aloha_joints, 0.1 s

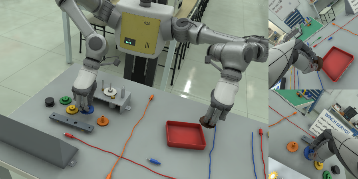R joints 119 42 -117 106 72 -53 103, 705 -43 58, 0 0 -100, 100 -10 0, 13, tips 16 36 135, 25 65 135, 6 64 136, -11 45 64. L joints 67 83 -49 108 78 -70 38, 673 403 128, 0 0 -100, -100 10 0, 9, tips 16 -36 134, 26 -63 136, 7 -61 135, -11 -46 63. Torso joints 494. Camera 1286 244 648, -78 -15 -61, -27 96 11
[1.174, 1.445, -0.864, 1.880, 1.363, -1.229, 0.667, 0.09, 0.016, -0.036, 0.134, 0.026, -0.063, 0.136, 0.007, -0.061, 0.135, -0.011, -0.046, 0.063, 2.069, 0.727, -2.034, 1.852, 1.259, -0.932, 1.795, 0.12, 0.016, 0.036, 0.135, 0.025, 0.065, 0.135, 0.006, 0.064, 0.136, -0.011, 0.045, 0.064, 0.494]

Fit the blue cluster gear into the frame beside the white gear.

[1.174, 1.447, -0.863, 1.881, 1.363, -1.229, 0.667, 0.00, 0.019, -0.043, 0.132, 0.025, -0.058, 0.134, 0.007, -0.059, 0.135, -0.011, -0.046, 0.063, 2.117, 0.734, -2.036, 1.861, 1.317, -0.941, 1.763, 0.00, 0.017, 0.042, 0.133, 0.025, 0.062, 0.135, 0.006, 0.060, 0.134, -0.011, 0.045, 0.064, 0.494]
